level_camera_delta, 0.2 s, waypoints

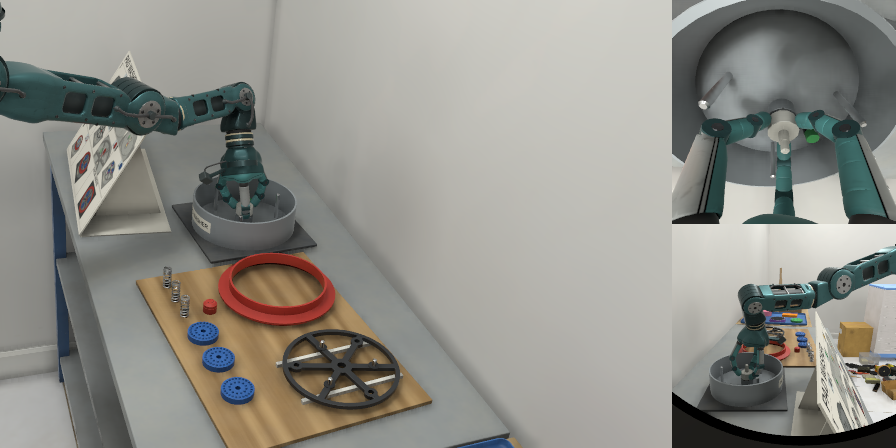R -86 887 1620, 11 97 20, -19 -17 97, 33, tips 0 -26 152, 21 12 152, -21 12 152. Base. Camera 945, 7 49 87, 99 -13 0

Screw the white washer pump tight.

R500499499500499500485t500505498i494497497m507496497 B500500500
